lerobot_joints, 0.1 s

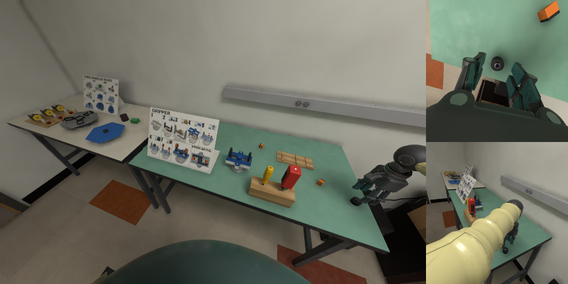R joints 127 80 45 112 92 80 -60, 606 -533 82, 0 0 -100, 100 -1 0, 55. Torso joints 602. Base. Camera 131 21 658, 72 20 -66, 26 -97 0
{"j1.pos": 127.2, "j2.pos": 80.4, "j3.pos": 44.6, "j4.pos": 112.1, "j5.pos": 92.1, "j6.pos": 80.0, "j7.pos": -60.2, "grip.pos": 49, "t1.pos": 602.3, "forward.pos": 0.0, "left.pos": 0.0, "turn_left.pos": 0.0}

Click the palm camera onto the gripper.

{"j1.pos": 126.3, "j2.pos": 80.4, "j3.pos": 43.9, "j4.pos": 111.0, "j5.pos": 91.7, "j6.pos": 78.6, "j7.pos": -59.2, "grip.pos": 49, "t1.pos": 602.3, "forward.pos": 0.2, "left.pos": 0.0, "turn_left.pos": 0.0}
